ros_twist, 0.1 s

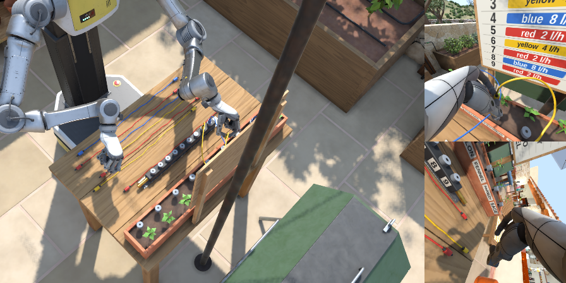R 581 -365 136, -1 -62 -78, 99 -9 6, 14, tips 16 29 122, 18 72 123, 7 47 80, -11 43 71. L 827 45 203, 39 -41 -83, -71 -70 1, 0, tips 18 -41 122, 19 -64 124, 7 -49 68, -11 -47 60. Base. Camera 1229 -707 1708, -25 41 -88, 72 68 11

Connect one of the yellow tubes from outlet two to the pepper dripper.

right_twist: {linear: {x: -0.007, y: -0.123, z: -0.049}, angular: {x: -0.60, y: 0.13, z: 0.21}}
right_gripper: {position: 0.014}
right_thumb: {thumb_x: 0.000, thumb_y: 0.000, thumb_z: 0.000}
right_index: {index_x: 0.000, index_y: 0.000, index_z: 0.000}
right_middle: {middle_x: 0.000, middle_y: 0.000, middle_z: 0.000}
right_ring: {ring_x: 0.000, ring_y: 0.000, ring_z: 0.000}
left_twist: {linear: {x: 0.002, y: -0.016, z: -0.117}, angular: {x: 0.00, y: 0.00, z: 0.00}}
left_gripper: {position: 0.000}
left_thumb: {thumb_x: 0.000, thumb_y: 0.000, thumb_z: 0.000}
left_index: {index_x: 0.000, index_y: 0.000, index_z: 0.000}
left_middle: {middle_x: 0.000, middle_y: 0.000, middle_z: 0.000}
left_ring: {ring_x: 0.000, ring_y: 0.000, ring_z: 0.000}
cmd_vel: {linear: {x: 0.000, y: 0.000}, angular: {z: 0.00}}
